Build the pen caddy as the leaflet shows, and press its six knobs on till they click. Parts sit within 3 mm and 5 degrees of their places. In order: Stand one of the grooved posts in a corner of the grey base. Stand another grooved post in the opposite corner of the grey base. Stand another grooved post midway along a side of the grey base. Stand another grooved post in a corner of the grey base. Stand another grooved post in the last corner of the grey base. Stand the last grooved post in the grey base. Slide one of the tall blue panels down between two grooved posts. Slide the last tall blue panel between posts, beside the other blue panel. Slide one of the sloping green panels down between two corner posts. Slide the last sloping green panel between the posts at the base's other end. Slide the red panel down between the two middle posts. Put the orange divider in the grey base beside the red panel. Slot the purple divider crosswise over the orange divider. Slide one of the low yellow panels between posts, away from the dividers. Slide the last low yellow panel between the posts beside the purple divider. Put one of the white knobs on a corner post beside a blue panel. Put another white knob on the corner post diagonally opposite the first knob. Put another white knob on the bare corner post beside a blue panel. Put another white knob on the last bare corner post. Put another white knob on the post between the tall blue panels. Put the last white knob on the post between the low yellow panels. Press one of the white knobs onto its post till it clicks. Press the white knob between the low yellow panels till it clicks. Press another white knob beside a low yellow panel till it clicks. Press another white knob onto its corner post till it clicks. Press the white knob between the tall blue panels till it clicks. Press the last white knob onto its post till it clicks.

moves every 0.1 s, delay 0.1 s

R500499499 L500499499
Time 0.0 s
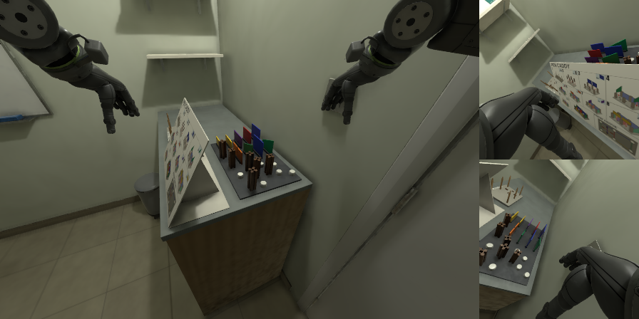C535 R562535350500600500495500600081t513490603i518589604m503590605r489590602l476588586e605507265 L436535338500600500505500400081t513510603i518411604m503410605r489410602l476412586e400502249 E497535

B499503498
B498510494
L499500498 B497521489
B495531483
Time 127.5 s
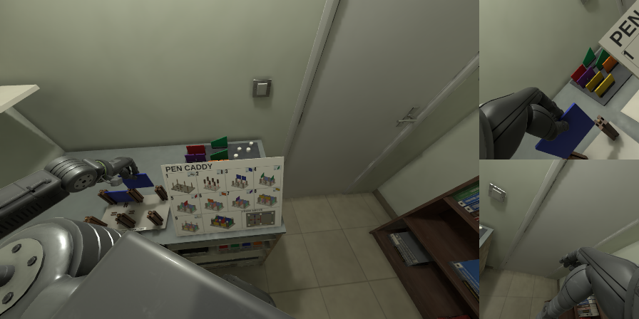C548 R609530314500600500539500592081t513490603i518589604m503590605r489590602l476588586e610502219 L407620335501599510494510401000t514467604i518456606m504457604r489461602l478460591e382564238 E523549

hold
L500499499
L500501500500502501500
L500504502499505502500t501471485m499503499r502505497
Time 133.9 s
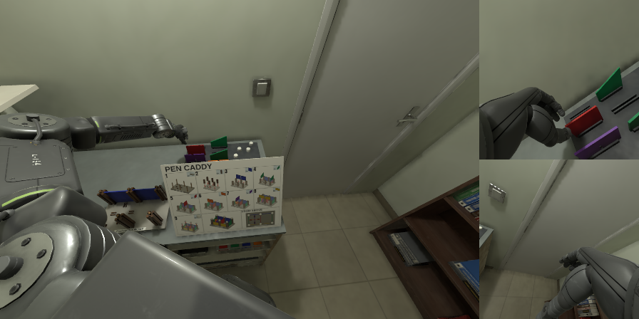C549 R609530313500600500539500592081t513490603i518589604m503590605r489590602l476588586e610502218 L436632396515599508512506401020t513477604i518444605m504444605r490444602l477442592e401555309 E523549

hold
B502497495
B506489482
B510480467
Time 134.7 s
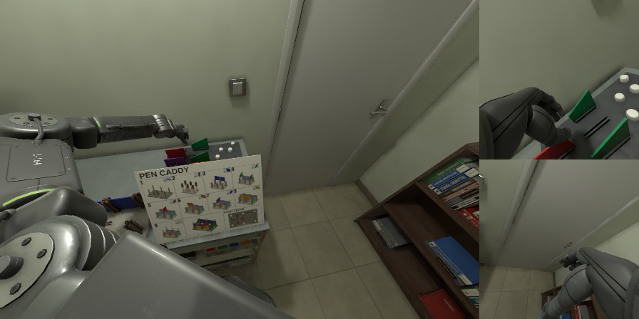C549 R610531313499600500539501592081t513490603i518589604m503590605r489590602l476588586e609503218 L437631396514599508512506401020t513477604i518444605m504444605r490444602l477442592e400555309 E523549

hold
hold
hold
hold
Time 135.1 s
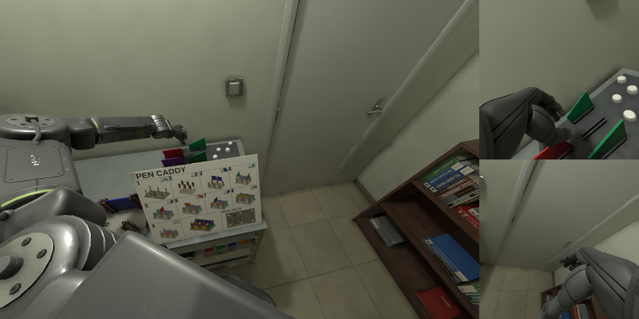C548 R609529313501600500539500592081t513490603i518589604m503590605r489590602l476588586e612502218 L436632396516598508512506401020t513477604i518444605m504444605r490444602l477442592e402555309 E523549

hold
hold
hold
hold
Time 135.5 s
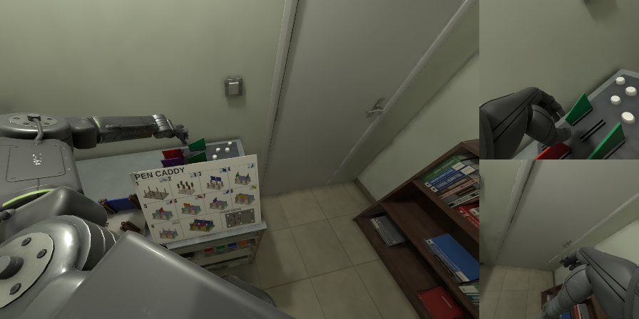C549 R609530314499600500539501592081t513490603i518589604m503590605r489590602l476588586e609503218 L436632396515599508512506401020t513477604i518444605m504444605r490444602l477442592e400555309 E523549

hold
hold
hold
L507501507500499500500
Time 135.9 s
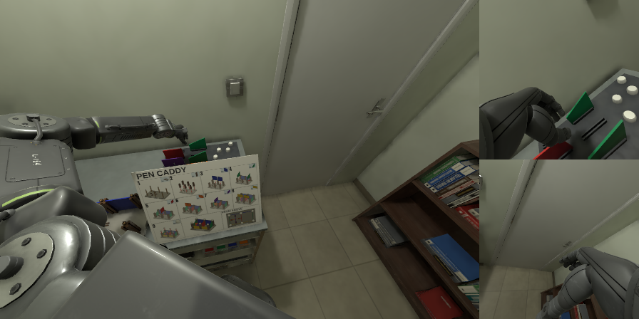C549 R609529314500600500539500592081t513490603i518589604m503590605r489590602l476588586e611502218 L437632396515599508512506401020t513477604i518444605m504444605r490444602l477442592e402555310 E523549

L511505517500498499500
L517510532500496498500
L522515543499495498500
L524520547499494498500
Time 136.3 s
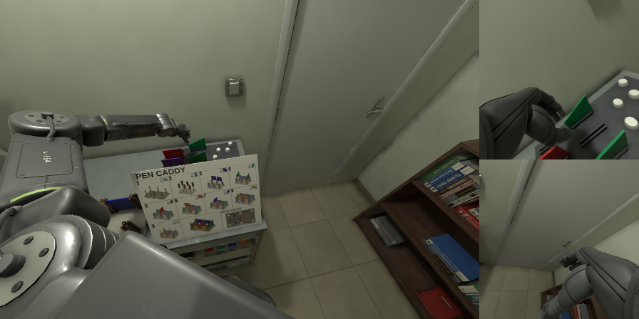C548 R609530314500600500539500592081t513490603i518589604m503590605r489590602l476588586e610502219 L439633401516598508514506401020t513477604i518444605m504444605r490444602l477442592e406556314 E523549

L523524543500495498500
L517526528
L509524514501498499500
L503516503
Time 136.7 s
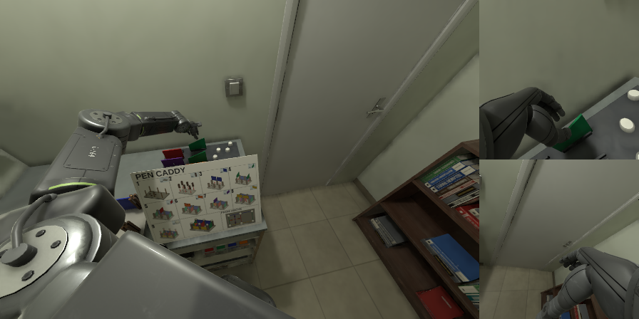C549 R609530313500600500539500592081t513490603i518589604m503590605r489590602l476588586e610502218 L446641414518598507519504402020t513477604i518444605m504444605r490444602l477442592e423564324 E523549

L500508499
hold
hold
hold
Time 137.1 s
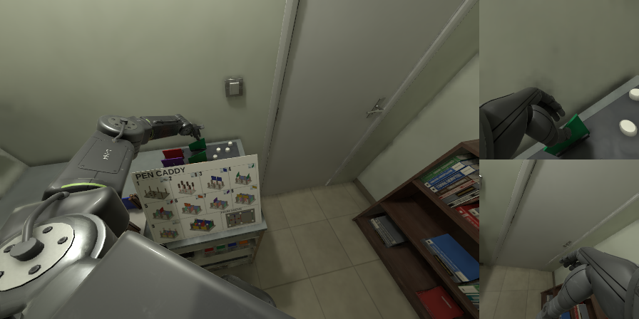C549 R609530313500600500539500592081t513490603i518589604m503590605r489590602l476588586e610502218 L447645416518598508520504402020t513477604i518444605m504444605r490444602l477442592e427568325 E523549

hold
hold
hold
hold
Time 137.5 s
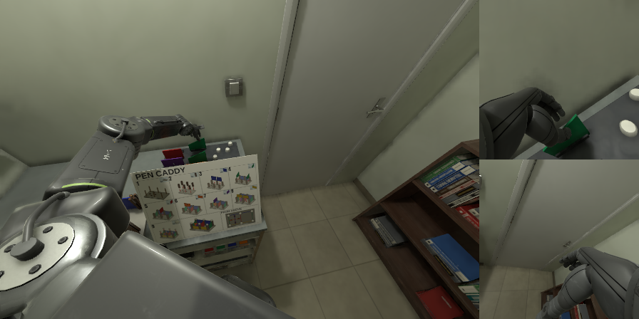C549 R609530313500600500539500592081t513490603i518589604m503590605r489590602l476588586e610502218 L447645416518598508520504402020t513477604i518444605m504444605r490444602l477442592e427568325 E523549

hold
hold
L501503497
L501508497
L500514497
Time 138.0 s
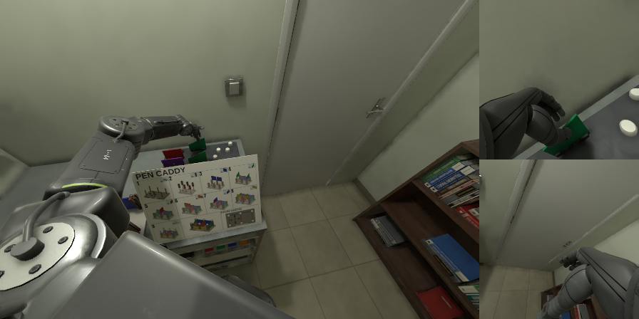C549 R609530313500600500539500592081t513490603i518589604m503590605r489590602l476588586e610502218 L447646416518598508520504402020t513477604i518444605m504444605r490444602l477442592e427568325 E523549

L500517498
L500514498
L500511498
hold
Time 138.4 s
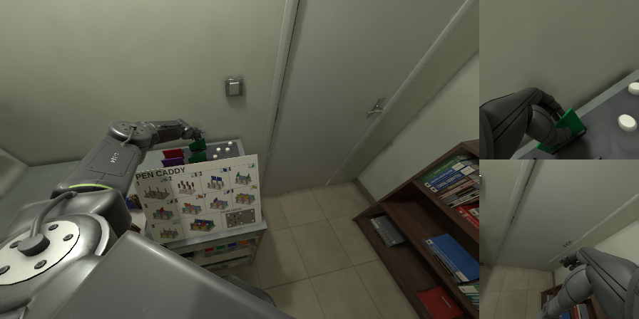C549 R609530313500600500539500592081t513490603i518589604m503590605r489590602l476588586e610502218 L447651416518598508520504402020t513477604i518444605m504444605r490444602l477442592e430572325 E523549

hold
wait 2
L501499498t500495500i500504500m500504500r500504500l500505500
L501500498
Lm500504500r500504500l500505500
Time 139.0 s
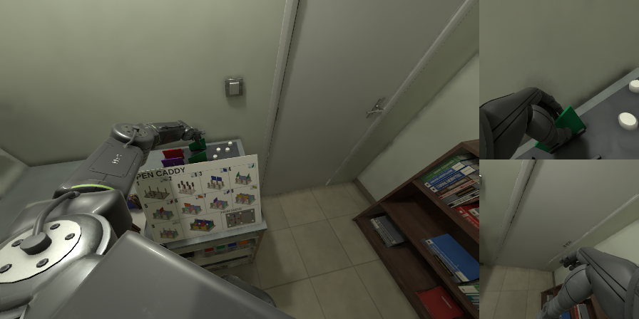C549 R609530313500600500539500592081t513490603i518589604m503590605r489590602l476588586e610502218 L447652416518598508520504402019t513476604i518445605m504445605r490444602l477443592e431573325 E523549

Lt500496500i500504500m500505500r500504500l500506500
Lt500496500i500504500r500504500l500506500
Li500504500m500505500r500504500l500506500
Lt500496500i500504500m500505500r500505500l500506500
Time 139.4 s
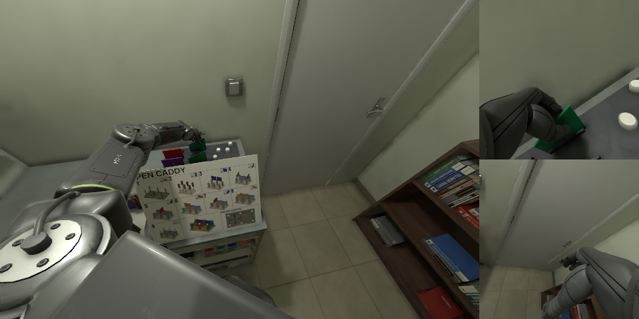C549 R609530313500600500539500592081t513490603i518589604m503590605r489590602l476588586e610502218 L447653416518598508520504402008t513471604i518450605m504451605r490450602l477450592e431574325 E523549

Lt499496500i500504500m500505500r500504500
L500498498t499496500i500504500m500505500r500505500
L500496498t500501500i500505500m500500499r500504500
L500487498t501492497i499503499m500502499r500505500e497488502
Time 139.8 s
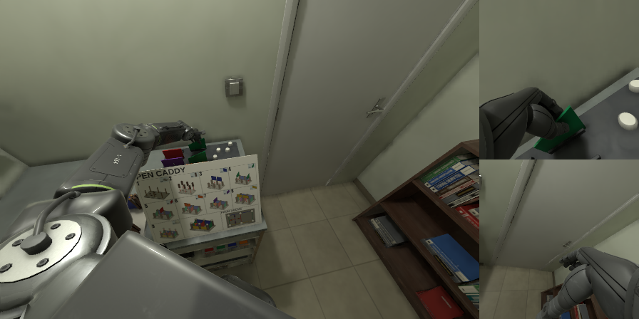C549 R609530313500600500539500592081t513490603i518589604m503590605r489590602l476588586e610502218 L447653416518598508520504402002t513469605i518454605m504455606r490455602l476455592e431574325 E523549

L500476498t502479491i499508496m500505497r500502499l501502499
L500459498t504468483i498512493m500508496r501504498
L499446496500499500500t504468482i499514492m500509495r501506497
L494443488500496500500t504471484i500517491m501509495r501504498
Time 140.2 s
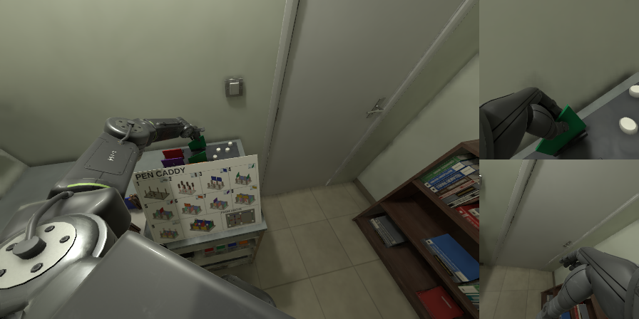C549 R609530313500600500539500592081t513490603i518589604m503590605r489590602l476588586e610502218 L447647416518598508520504402000t513466604i517454605m503456605r489457602l477457591e428568325 E523549

L487448479500492500500t502475487i503521490
L476462464500486500500i502523489
L468474453501481500500i501522489
L462482445501478501500
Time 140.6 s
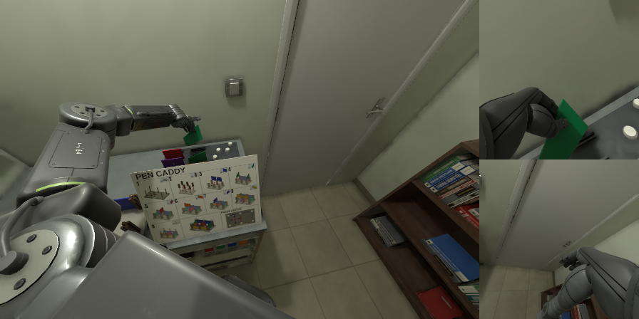C549 R609530313500600500539500592081t513490603i518589604m503590605r489590602l476588586e610503218 L443630411517598509527504404000t516464603i516452606m504456605r490460601l478458591e415556321 E523549

L459486442501476501500t499474486i499521490
L458488441501476501500
L458488441501475501500
L458488441501475501500
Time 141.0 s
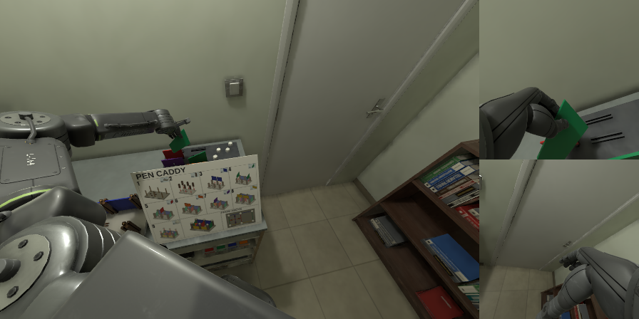C549 R609530313500600500539500592081t513490603i518589604m503590605r489590602l476588586e610503218 L430625394513598515551506414000t515464604i518453606m504456605r490459601l478458591e399554307 E523549

L458489440501475501500
L458489440501475501500
L458489440500475501500t498474485i498520490
L457489440500475501500e480508451
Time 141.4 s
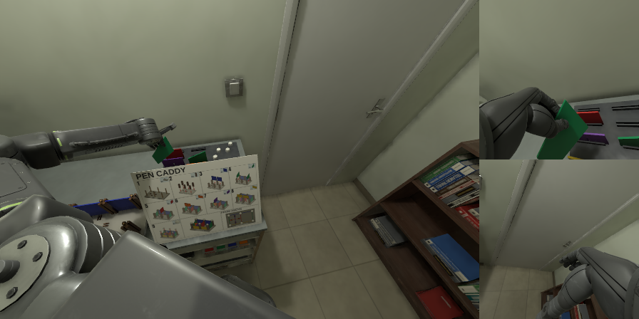C549 R609530314500600500539500592081t513490603i518589604m503590605r489590602l476588586e610503218 L417621375508598520572508431000t515465604i518453606m504456605r490459601l478458591e388556292 E523549

L458490441500476501500e482505451
L459492441500477501500e485493456
Re500500502 L460493443500477502500t497475486r500502499e490476462
L460493442500478502500e494464466
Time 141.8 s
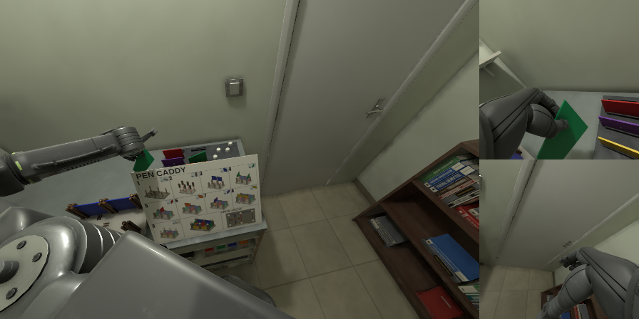C548 R609530314500600500539500592081t513490603i518589604m503590605r489590602l476588586e610502219 L403618357502597522588509453000t515464603i517453606m504456605r490459601l478458591e381557275 E523549

L461493442500478502500e496461466
L460494440500479502500e500458467
L460496439499479502500e503455469
L460498438499480502500e507452473
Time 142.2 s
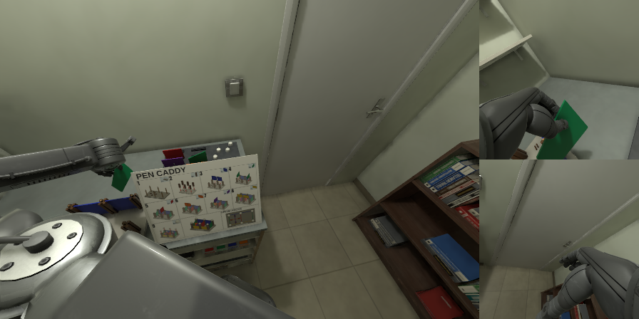C548 R609530314500600500539500592081t513490603i518589604m503590605r489590602l476588586e610503219 L390616338495597523597511476000t515464604i517453606m504456605r490459601l478458591e379545263 E523549

L462499438499481502500e511451479
L467505446500483501500e510462486
L473512457500486501500
L483518472t496475487r500503499
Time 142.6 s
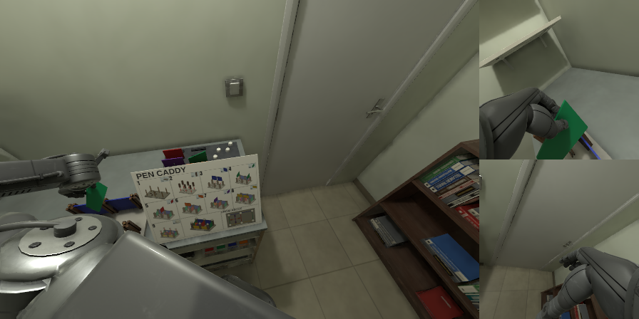C548 R609530314500600500539500592081t513490603i518589604m503590605r489590602l476588586e610503219 L377616319488597521599512497000t515464604i517453606m504456605r490459601l478458591e382530256 E523549

L490521485
L496517494
Lr501504498
hold
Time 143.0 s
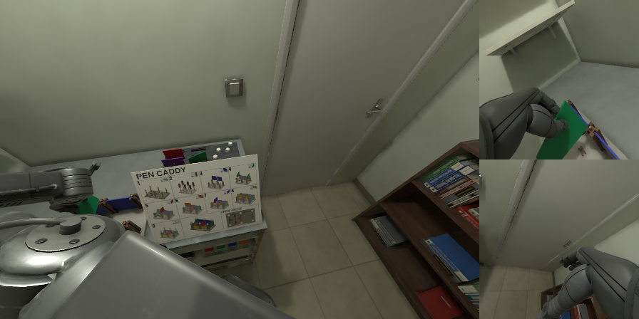C548 R609530314500600500539500592081t513490603i518589604m503590605r489590602l476588586e610503219 L373623313487597520599513505000t514465604i517453606m504456605r489459601l478458591e382530256 E523549

hold
L501499498
hold
L500500499498500500500
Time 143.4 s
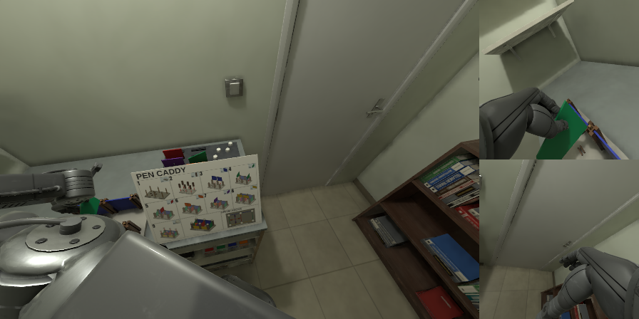C548 R609530314500600500539500592081t513490603i518589604m503590605r489590602l476588586e610503219 L373624312486597519599513505000t514465604i517454606m504456605r490460601l478458591e382530257 E523549

L499502500495503501500
L498503500492506502500t495474486
L498504501491507502500
L499504500492506502500
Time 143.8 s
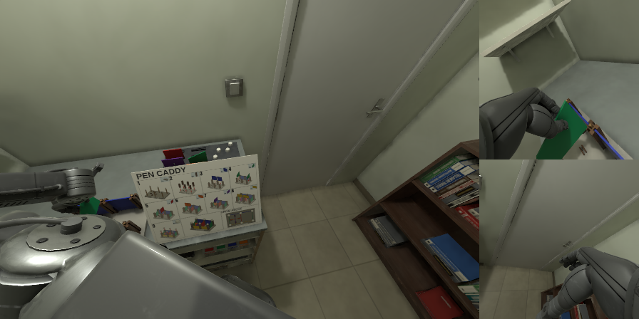C548 R609530314500600500539500592081t513490603i518589604m503590605r489590602l476588586e610503219 L372624313486598515599514502000t514465604i517454606m504456605r490460601l478458591e382531258 E523549

L499504500494505502500
L499504499496503501500
L500505499
L500506499499501500500
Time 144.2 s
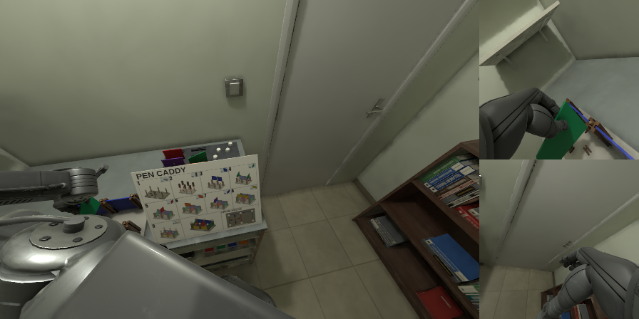C548 R609530314500600500539500592081t513490603i518589604m503590605r489590602l476588586e610503219 L372626313485598508599516494000t513465604i517454606m504456605r490460601l478458591e382531261 E523549

L500506499
L500506500
L500504501
L500503501502500500500
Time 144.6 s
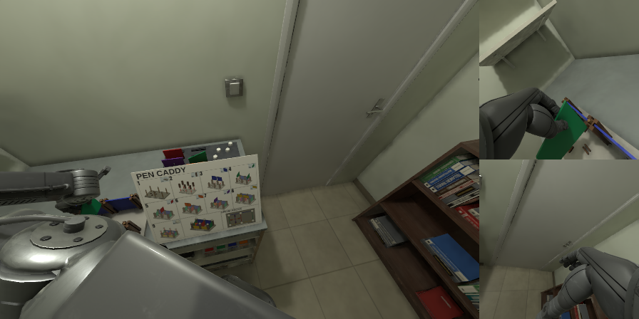C548 R609530314500600500539500592081t513490603i518589604m503590605r489590602l476588586e610503219 L372628313485599508599516493000t513465604i517454606m504456605r490460601l478458591e382532262 E523549

L500503498505500501500
L501503495507500502500t495475487r501504498
L501502494
L501500496
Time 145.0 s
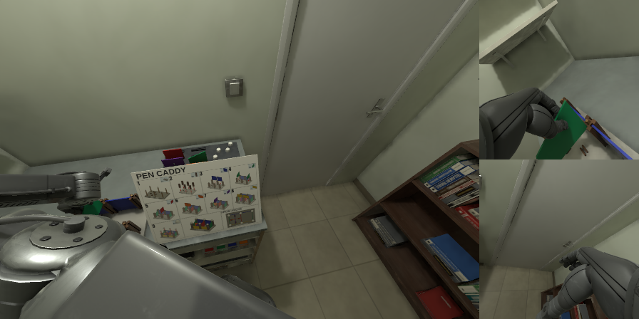C548 R609530314500600500539500592081t513490603i518589604m503590605r489590602l476588586e610503219 L372630313484598511598517494000t513465604i517454606m504456605r490460601l478458591e382533263 E523549

hold
hold
hold
hold
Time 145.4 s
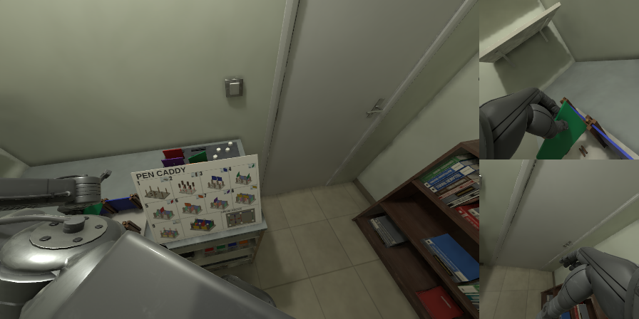C548 R609530314500600500539500592081t513490603i518589604m503590605r489590602l476588586e610503219 L372630313483598514598518494000t513465604i517454605m504457605r490460601l478458591e382533263 E523549

hold
L500500499
hold
hold
Lt494475487i499520490m500508496
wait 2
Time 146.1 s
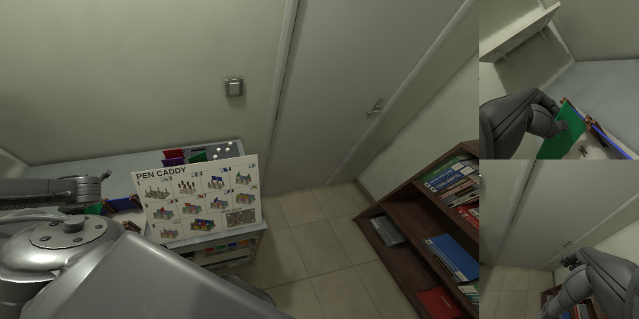C548 R609530314500600500539500592081t513490603i518589604m503590605r489590602l476588586e610503219 L372630313483598514598518494000t513466604i517454605m503457605r490460601l478458591e382533263 E523549

L500509498501500499500t494476487i499517491m501507496
L501519498t494479489i499516492m501506497
L501530498t494480490i499514493m501505497
L500536499501500500500t494481491i498512494r500503498
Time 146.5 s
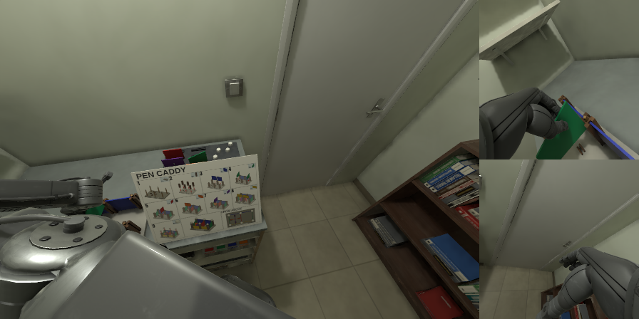C548 R609530314500600500539500592081t513490603i518589604m503590605r489590602l476588586e610503219 L372634313484598515598517495000t513466604i519454605m504457605r490460601l478458591e381535264 E523549

L500540499t495482492
L500539498t495483493i501515494
L500531498t496484493m500505498
L501523498i499513495
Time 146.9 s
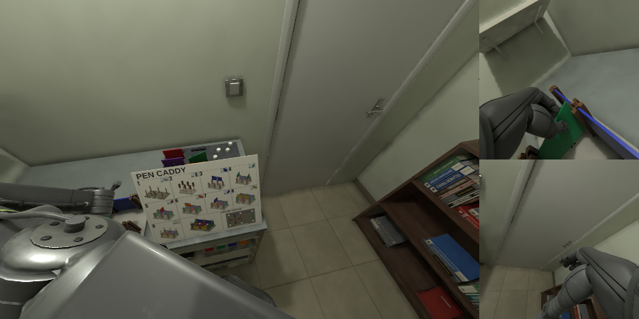C549 R609530314500600500539500592081t513490603i518589604m503590605r489590602l476588586e611503219 L372646313484598515598517495000t512467604i520454605m504457605r489460601l478458591e381543272 E523549

L501513498i495508496m500503498r501502499
Li495509496
Li498512494
Lt496484493i499513494m500504498r501502499
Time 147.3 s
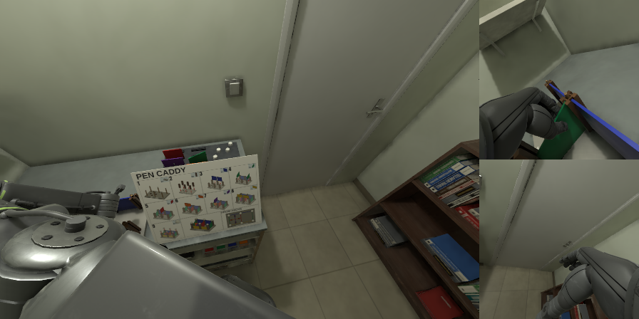C549 R609530314500600500539500592081t513490603i518589604m503590605r489590602l476588586e610503219 L372651313484597515598517495000t512466604i518453605m504456605r490460601l478458591e382547276 E523549

L500501498
hold
Lt498492497i499507497m500502499r500501500
L500500499t499500500i499500500m501500500r499500500
Lt500501500i499499500m500499500r500499500l500499500
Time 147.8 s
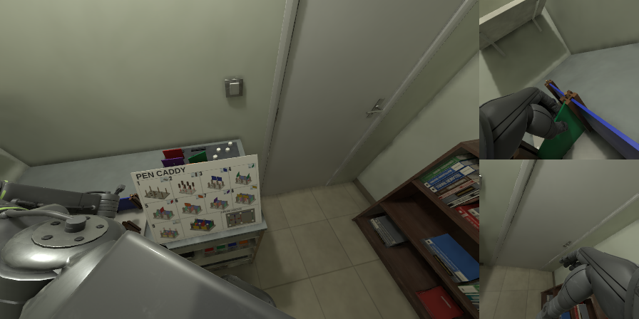C548 R609530314500600500539500592081t513490603i518589604m503590605r489590602l476588586e610503219 L372651313484597515598517495000t513467604i519453605m504456605r490459601l478458591e382547276 E523549

Lt499502500i499498500m500498500r500498500l500498500
L501499499t500502500i499498500m500497500r500497500l500497500
Lt500502500i499497500m500497500r500497500l500496500
L501493499t500508500i500493500m500491500r500488501l499488500
L500484499t500507500i500494500r500490501l499492500
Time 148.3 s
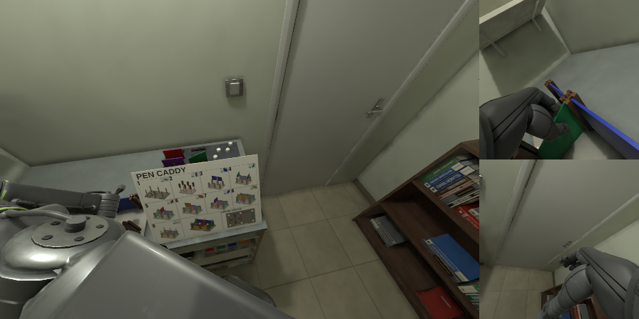C548 R609530314500600500539500592081t513490603i518589604m503590605r489590602l476588586e611503219 L372651313484598515598517495005t512470605i517450605m504453605r490456601l478455591e382547276 E523549

L500472499500501500500r500490501l499490501
L500462498500503500500m499497501
L501463498499508501500l500496500
L501473497498513501500
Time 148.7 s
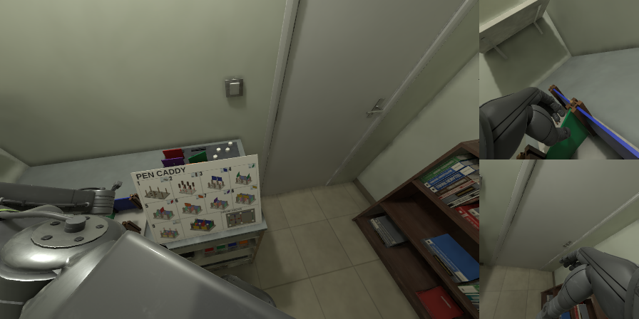C549 R609530314500600500539500592081t513490603i518589604m503590605r489590602l476588586e610503219 L372644313484598515598517494019t512476605i517444605m504445605r490445602l477444592e381542271 E523549

L501485497498519501500
L500493497497522501500
L500497497497524501500
L500499498498524501500
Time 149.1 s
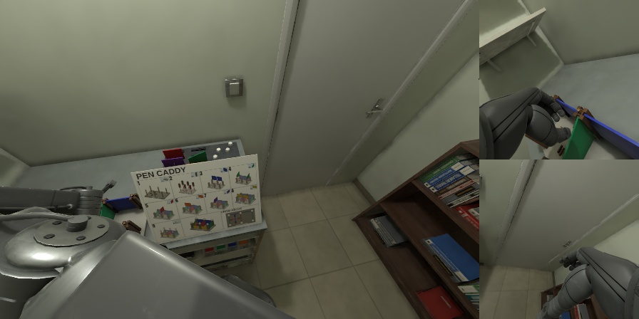C548 R609530314500600500539500592081t513490603i518589604m503590605r489590602l476588586e610503219 L372637312486598515595518476020t512477605i517444605m503445606r490444602l477442591e382535266 E523549

L499499497498524502500
L500499496498524502500
L500499496497524502500
L500499497497524501500
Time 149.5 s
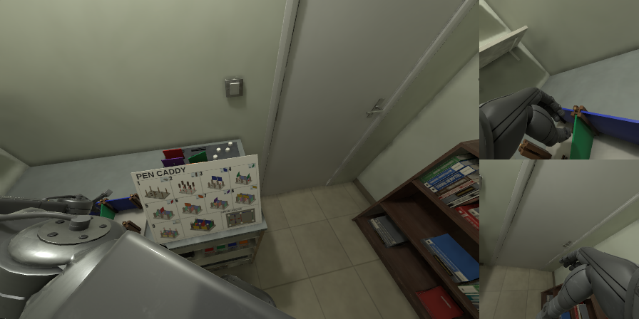C548 R609530314500600500539500592081t513490603i518589604m503590605r489590602l476588586e610503219 L372637312488598516585519451020t512477605i517444605m503445606r490444602l477442591e382531263 E523549

L500500497497524501500
L500499497497524501500
L500499497497524502500
L501499496497525502500
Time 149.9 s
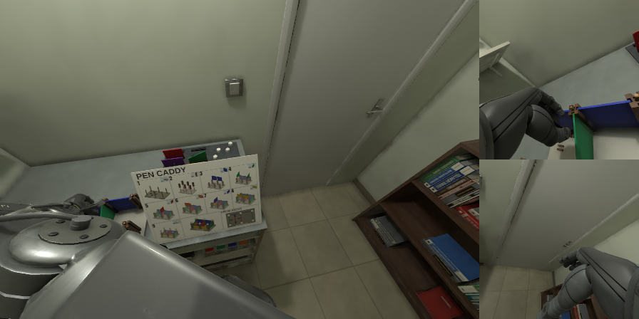C548 R609530314500600500539500592081t513490603i518589604m503590605r489590602l476588586e610503219 L372637312491598516568518429020t512477605i517444605m503445606r490444602l477442591e383529260 E523549

L500499496497524502500
L500499497497524501500e499503477
L500499497497524501500
L500499497498524501500e499512462
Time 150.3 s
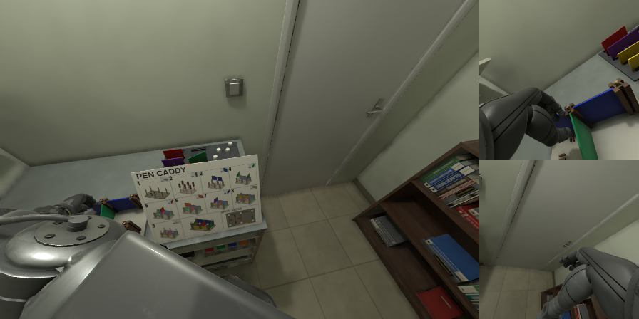C548 R609530314500600500539500592081t513490603i518589604m503590605r489590602l476588586e610503219 L372637311493599514545516412020t512477605i517444605m503445606r490444602l477442591e383528256 E523549

L500499496498524502500e499521456
L500500496498524502500e501530444
L500499496498524502500
L500500496498524502500e510559433
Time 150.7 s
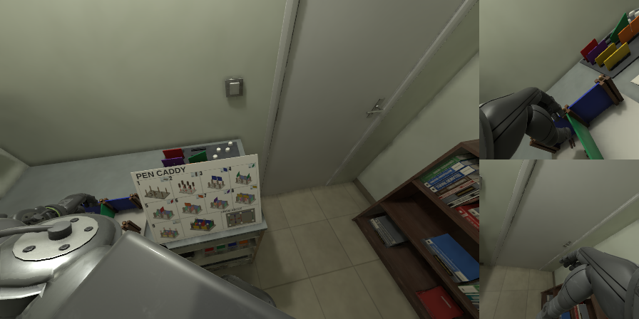C548 R609530314500600500539500592081t513490603i518589604m503590605r489590602l476588586e610503219 L372636311495599513519514403020t512477605i517444605m503445606r490444602l477442591e382534242 E523549

L500501496499524503500e513565442
L501501496499524503500e514562459
L502501497500525502500e511547476
L502500498501525502500
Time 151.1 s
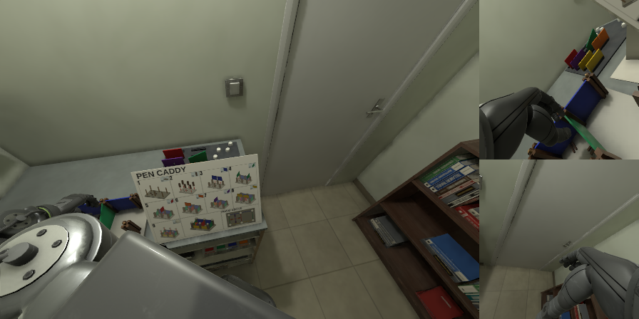C548 R609530314500600500539500592081t513490603i518589604m503590605r489590602l476588586e610503220 L372636310495599513492512401020t512477605i517444605m503445606r490444602l477442591e386553224 E523549

L502500498501525502500e503523498
L501499498502524502500e500514503
L500498497501524503500
L500499497501524503500e495503511
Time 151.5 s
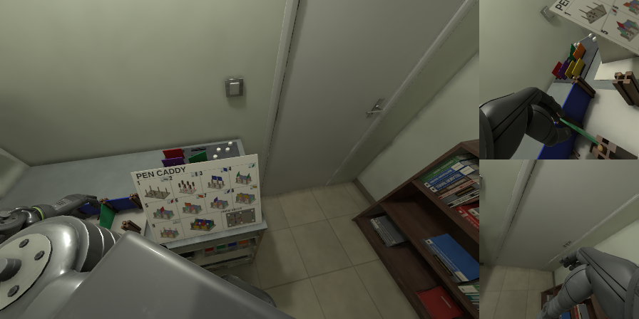C548 R609530314500600500539500592081t513490603i518589604m503590605r489590602l476588586e610503219 L373637309497599515465513407020t512477605i517444605m503445606r490444602l477442591e388562221 E523549

L501499497501524503500e493500515
L501499498501524503500
L501499498502524503500
L501499498501525503500
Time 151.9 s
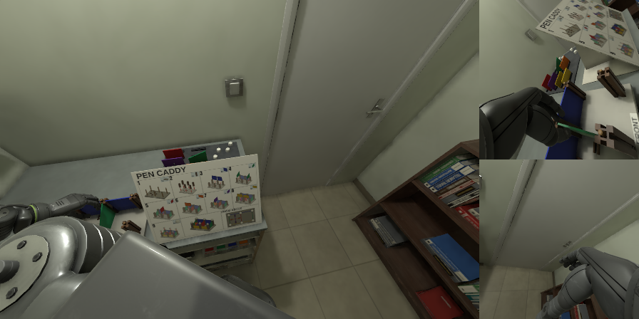C548 R609530314500600500539500592081t513490603i518589604m503590605r489590602l476588586e611503219 L373637308498599517441512420020t512477605i517444605m503445606r490444602l477442591e386563225 E523549

L500500497501524503500
L500500497501524503500
L500500497501524503500
L500499498501524503500
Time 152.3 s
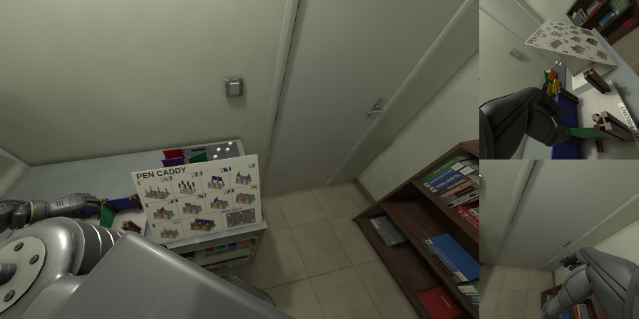C548 R609530314500600500539500592081t513490603i518589604m503590605r489590602l476588586e611503219 L373637308499598519421511440020t512477605i517444605m503445606r490444602l477442591e384565229 E523549

L500499498501524503500
L501499498501524503500e492493522
L501502497501523503500
L501508497501520503500e494493521
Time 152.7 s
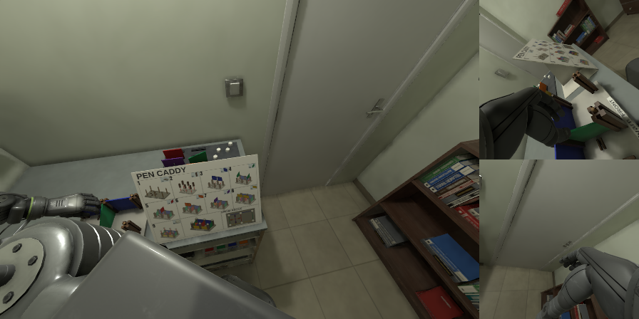C548 R609530314500600500539500592081t513490603i518589604m503590605r489590602l476588586e611503219 L373637308501598520407509464020t512477605i517444605m503445606r490444602l477442591e382564235 E523549

L500514498500515502500e495497521
L500519499e496498520
L500518499
L500512498
